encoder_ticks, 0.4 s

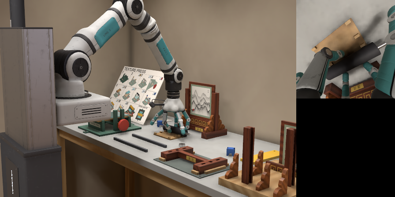R joints -13 47 95 0 38 9, 613 125 28, 0 0 -100, 100 6 0, 70, tips 0 -18 147, 111 -36 130, 32 45 147, -32 45 147, -111 -37 129. Torso joints 693. Base. Camera -514 -1349 494, 55 82 -17, 83 -56 0
1905,2578,3129,2050,2484,2148,70,0,-18,147,111,-36,130,32,45,147,-32,45,147,-111,-37,129,693,0,0,2048

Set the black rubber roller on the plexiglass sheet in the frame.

1904,2579,3129,2051,2482,2149,47,0,-6,146,111,-36,129,25,34,147,-25,35,147,-111,-36,130,693,0,0,2048
